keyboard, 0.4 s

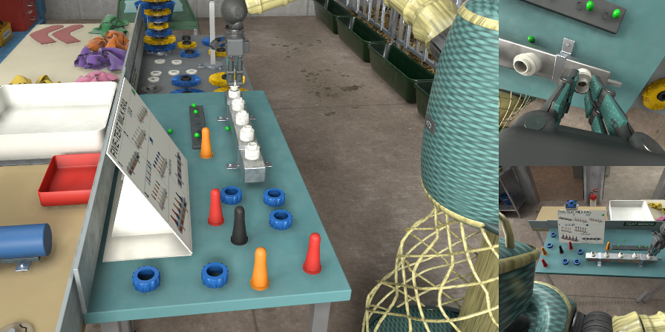R -41 589 1627, 1 100 0, -14 0 99, 22. Base. Camera 717, 1 50 87, 100 -2 0

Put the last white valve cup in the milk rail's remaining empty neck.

> a1 f15 x6
